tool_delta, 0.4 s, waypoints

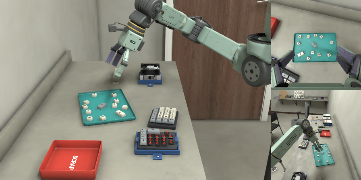R -79 362 1032, -49 87 -11, -22 0 98, 120. Base. Camera 498, 0 39 92, 100 1 0

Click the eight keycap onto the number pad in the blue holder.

R493503509511493480460 B500500500
